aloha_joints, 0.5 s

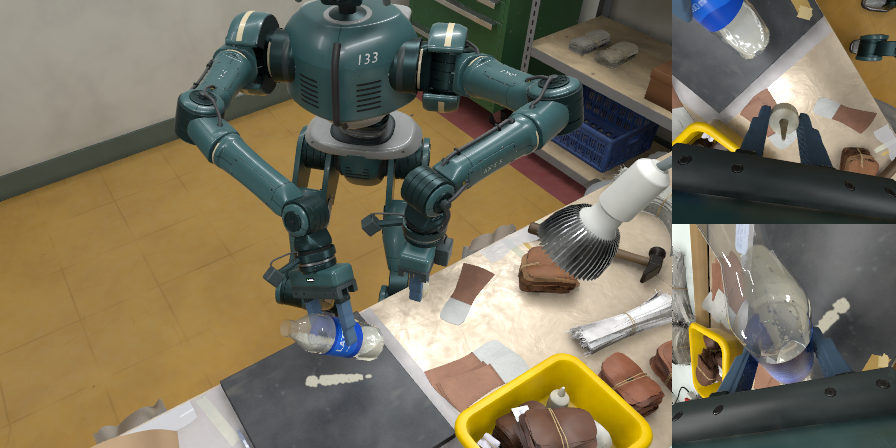R joints 97 -1 -108 62 -97 47 -85, 623 107 896, 49 32 -81, -28 -82 -50, 59. L joints 110 40 -109 83 106 -86 122, 528 233 945, 0 -1 -100, -99 15 0, 31. Torso joints 316. Camera 1217 295 1733, -70 -21 -68, -24 97 -5
[1.911, 0.700, -1.896, 1.457, 1.846, -1.497, 2.124, 0.28, 1.692, -0.013, -1.878, 1.084, -1.685, 0.822, -1.482, 0.54, 0.316]

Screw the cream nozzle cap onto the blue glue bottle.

[1.983, 0.481, -1.857, 1.156, 1.946, -1.634, 2.286, 0.00, 1.706, 0.102, -1.958, 1.288, -1.938, 0.520, -1.751, 0.45, 0.316]
